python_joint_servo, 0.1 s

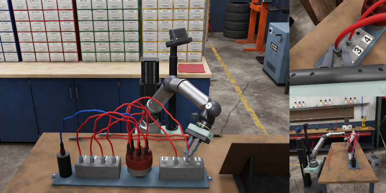R joints -32 34 -5 61 -42 74 82, 681 181 142, 50 -51 -70, -71 -70 -1, 17. Torso joints 250. Base. Camera 1818 38 917, -91 -4 -41, -3 100 -2
arm.servo_j([-0.561, 0.594, -0.096, 1.071, -0.736, 1.289, 1.430])
arm.gripper.move(0.017)
torso.move(0.250)
base.move(0.000, 0.000, 0.000)

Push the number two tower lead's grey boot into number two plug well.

arm.servo_j([-0.560, 0.595, -0.097, 1.081, -0.738, 1.282, 1.434])
arm.gripper.move(0.000)
